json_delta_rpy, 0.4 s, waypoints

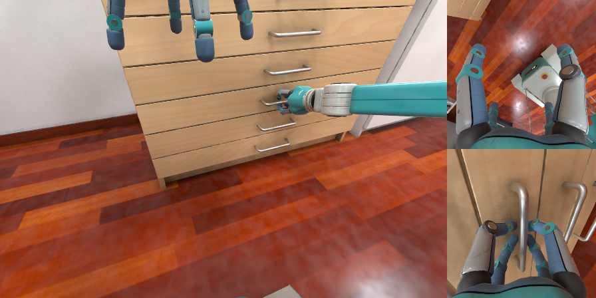R 659 -424 316, 91 -1 -42, -30 70 -65, 21, tips 0 -18 123, 16 0 123, 0 16 123, -16 0 123. L 412 -77 567, 0 0 -100, 0 -100 0, 126, tips 0 73 123, 73 0 123, 0 -73 123, -73 0 123. Camera 164 -29 607, 72 -27 -64, -34 -94 0

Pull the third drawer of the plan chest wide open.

{"right": {"position": {"x": 0.3, "y": -0.1, "z": -0.7}, "grip": 0.04, "thumb": {"thumb_x": 0.0, "thumb_y": 7.8, "thumb_z": 0.0}, "index": {"index_x": -9.0, "index_y": 0.0, "index_z": -0.3}, "middle": {"middle_x": 0.0, "middle_y": -9.3, "middle_z": -0.3}, "ring": {"ring_x": 9.3, "ring_y": 0.0, "ring_z": -0.3}}, "left": {"position": {"x": -0.1, "y": 0.0, "z": 0.0}}}
